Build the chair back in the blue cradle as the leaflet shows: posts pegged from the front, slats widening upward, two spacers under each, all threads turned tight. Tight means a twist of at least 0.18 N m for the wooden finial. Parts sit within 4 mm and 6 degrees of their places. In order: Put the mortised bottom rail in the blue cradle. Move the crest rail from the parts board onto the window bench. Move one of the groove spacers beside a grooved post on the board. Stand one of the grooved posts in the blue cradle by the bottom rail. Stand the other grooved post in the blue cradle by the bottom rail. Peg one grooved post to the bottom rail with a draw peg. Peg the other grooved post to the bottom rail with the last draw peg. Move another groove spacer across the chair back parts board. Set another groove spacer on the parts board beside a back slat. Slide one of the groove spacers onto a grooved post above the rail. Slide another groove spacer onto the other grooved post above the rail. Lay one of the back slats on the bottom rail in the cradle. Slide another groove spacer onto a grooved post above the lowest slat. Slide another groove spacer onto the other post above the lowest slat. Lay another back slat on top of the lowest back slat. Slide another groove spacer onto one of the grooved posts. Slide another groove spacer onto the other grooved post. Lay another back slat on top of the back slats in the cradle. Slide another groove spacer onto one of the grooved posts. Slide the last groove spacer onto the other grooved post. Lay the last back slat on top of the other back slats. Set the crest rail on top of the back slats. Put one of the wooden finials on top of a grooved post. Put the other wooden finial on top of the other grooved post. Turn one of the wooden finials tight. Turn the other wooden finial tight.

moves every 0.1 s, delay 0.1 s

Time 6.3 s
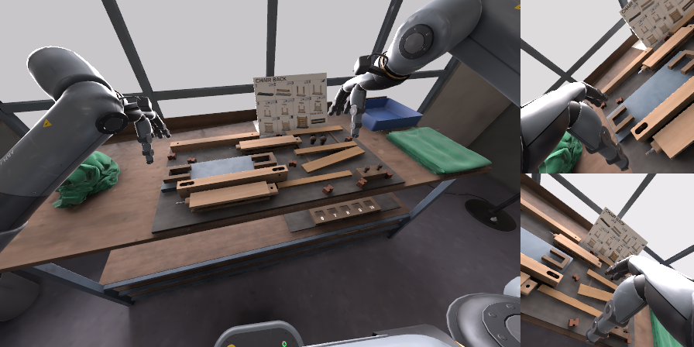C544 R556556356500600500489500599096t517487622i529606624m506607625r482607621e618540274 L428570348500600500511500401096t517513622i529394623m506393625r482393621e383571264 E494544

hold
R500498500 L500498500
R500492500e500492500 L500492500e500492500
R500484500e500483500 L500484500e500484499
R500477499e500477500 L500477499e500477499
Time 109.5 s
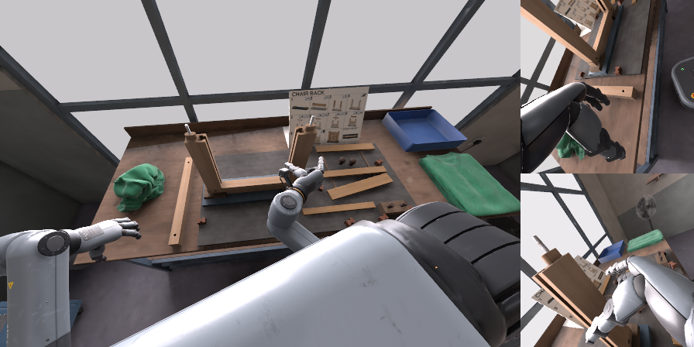C555 R540617341495537593600498506069t517488622i529605624m506544575r487540568e578614235 L391642279478597494441482421080t517501623i528406625m506405625r483405621e422614190 E476555

R532504496486503486500t500512500i499488500
R542506495481504482500t500510500i499489500e514492495
R547508494478504481500t500512500i499488500e516491497
R549508495477504481500t500514500i499488500e514491498
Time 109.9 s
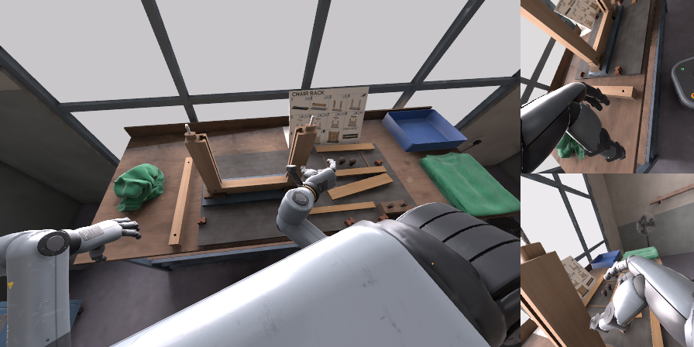C555 R553620339506554584598480506047t517503624i528590625m506544575r487540567e582611233 L391642279478597494441482421080t517501623i528406625m506405625r483405621e422615190 E476555

R549509495475505482500t500512500i499489500e512492500
R549510495475506484500t500510500i499488500e511493503
R549511495475506487500t500508500i500495500e511495505
R550513495474506489500t500505500i500495500e511496506
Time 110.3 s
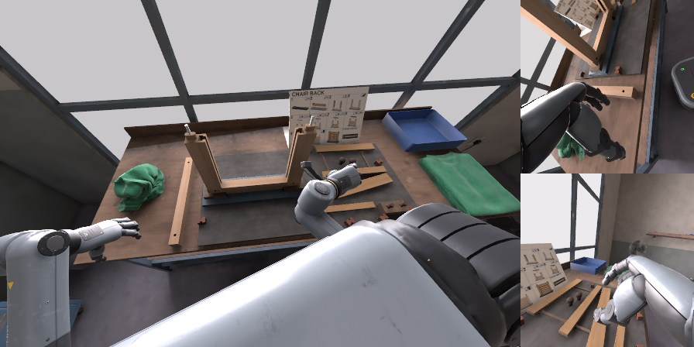C555 R574624336528576559590458511026t517517624i526576625m506544575r487540567e588607233 L391642279478597494441482421080t517501623i528406625m506405625r483405621e422615190 E476555

R550515496474505490500t500503499i499491498m500500499r500500499e511495508
R549517497474505492500t500499500i500497500m500501500r500500501e510495510
R548519496475506495500t500505499i499495499m500500499r500500499e510496512
R547520496476506497500t500500501i500503501m500500501r500500501
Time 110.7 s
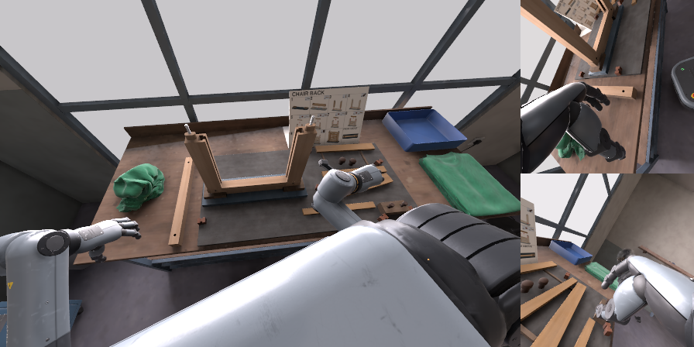C555 R596631333543587524585452522016t517522623i525567624m506544574r487540566e593605236 L391642279478597494441482421080t517501623i528406625m506405625r483405621e422615190 E476555

R547522497476505499500
R546525497477504501500t500498500
R546527497478504503500e510496516
R544528497480504504500e510496518
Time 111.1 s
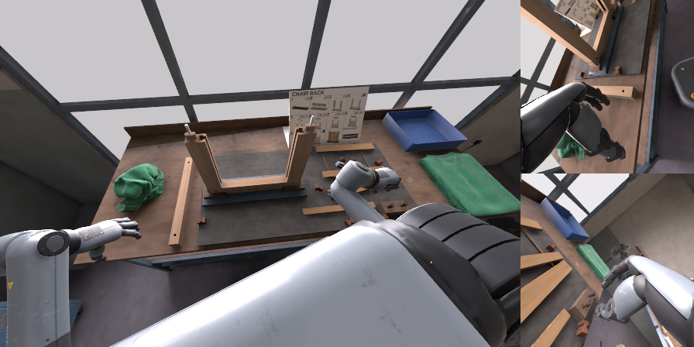C555 R616641331545588489586460532017t517523624i526570625m506544575r487540567e597604241 L391642279478597494441482421080t517501623i528406625m506405625r483405621e422615190 E476555

R542529497481503505500e507497518
R538529497483502506500e505498518
R530524498488502505500e504498515
R521516499492501504500
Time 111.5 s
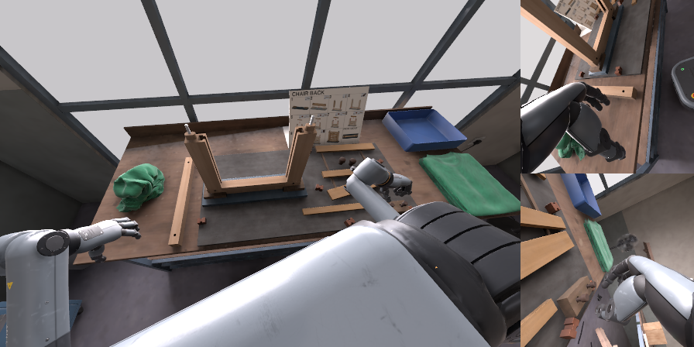C555 R634654328538584461590477537018t517522623i526570625m506544575r487540567e600602249 L391642279478597494441482421080t517501623i528406625m506405625r483405621e421614190 E476555

R510508499
R503502499
hold
hold
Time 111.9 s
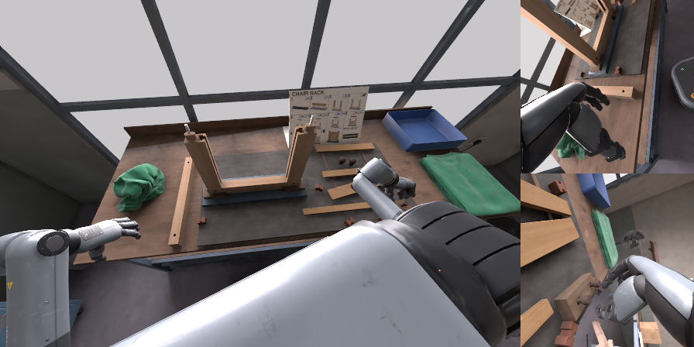C555 R640658328534582455591483538018t517522623i526570625m506544575r487540567e601602252 L391642279478597494441482421080t517501623i528406625m506405625r483405621e421614190 E476555

R499504500
R499508500
R499512499
R499513498
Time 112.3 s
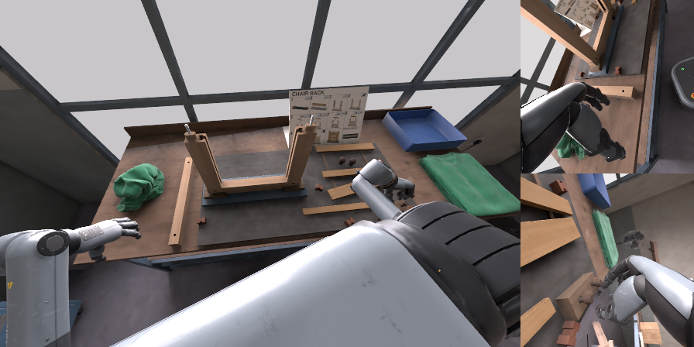C555 R640660328534583455591483538018t517522623i526570625m506544575r487540567e600602252 L391642279478597494441482421080t517501623i528406625m506405625r483405621e422615190 E476555

R499513499
R499512500
R500510500
R500506500
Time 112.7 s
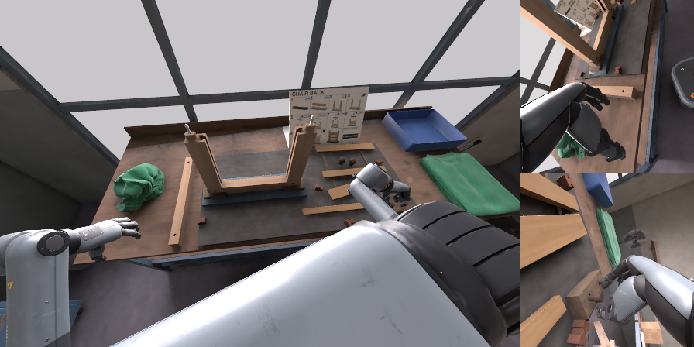C555 R639665327534583455591483538018t517522623i526570625m506544575r487540567e599604253 L391642279478597494441482421080t517501623i528406625m506405625r483405621e422614190 E476555

R500503500500501500500
hold
hold
hold
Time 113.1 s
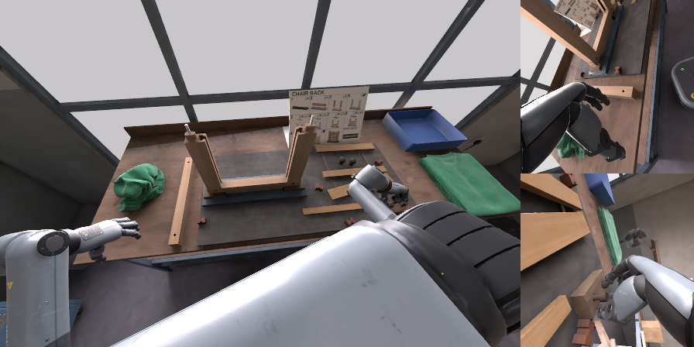C555 R639667327534583455591483537018t517522623i526570625m506544575r487540567e598604254 L391642279478597494441482421080t517501623i528406625m506405625r483405621e422614190 E476555

hold
R501500499
hold
R501500500500499500500
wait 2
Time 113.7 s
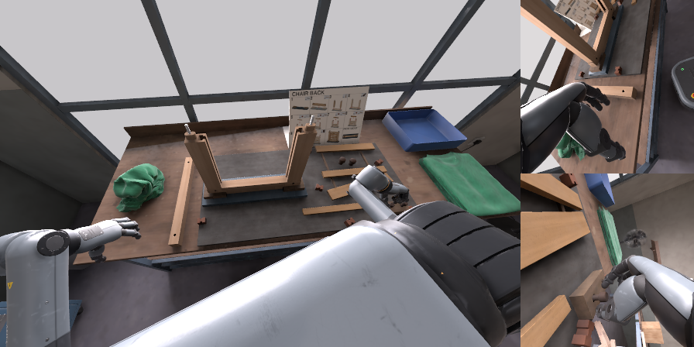C555 R640667327534583455591483538018t517522623i526570625m506544575r487540567e598604254 L391642279478597494441482421080t517501623i528406625m506405625r483405621e422614190 E476555

hold
Rt500505500i500494500
R500500499
Ri500494500
Rt500504500i500494500
Ri500494500
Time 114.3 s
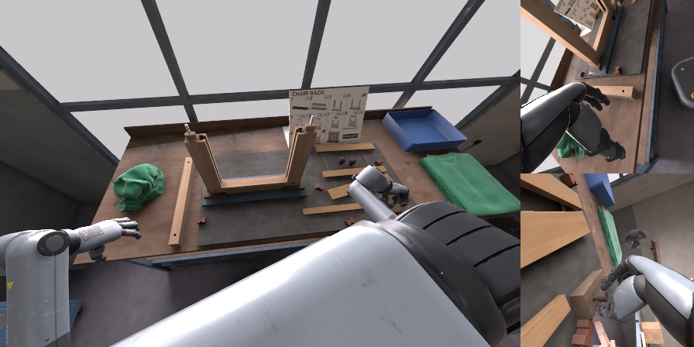C555 R640667327534583455591483538011t517527623i525564625m506544575r487540567e598604253 L391642279478597494441482421080t517501623i528406625m506405625r483405621e422615190 E476555

Rt500503500i500494499
Rt500504500i500494499
Rt500503499m500500499r500500499
Rt501509498i499491497m500500497r500500497
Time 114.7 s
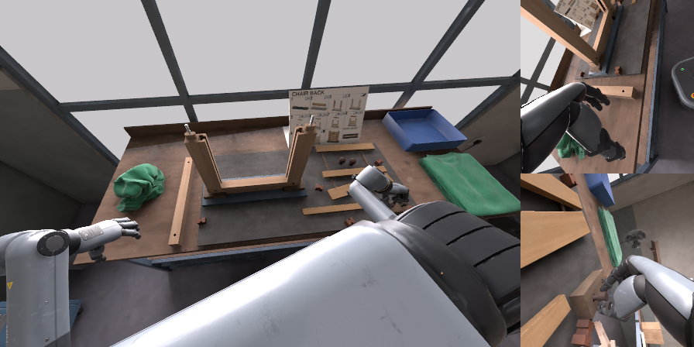C555 R640667327534583455591483538006t517529624i525559625m506544575r487540567e598604253 L391642279478597494441482421080t517501623i528406625m506405625r483405621e422614190 E476555

Rt502515496i499486494
Rt502515496i499485494m500500497r500500497
Rt503516495i499485494m500500497r500500497
Rm500500497r500500497
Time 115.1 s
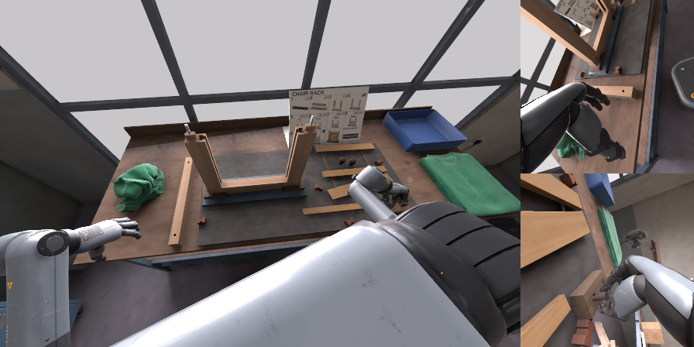C555 R640667327534583455591483538004t516530623i524558625m506544572r487540564e598604253 L391642279478597494441482421080t517501623i528406625m506405625r483405621e421615190 E476555

Rm500500497r500500497
Rm500500497r500500497
hold
Ri499484494m500500497r500501497
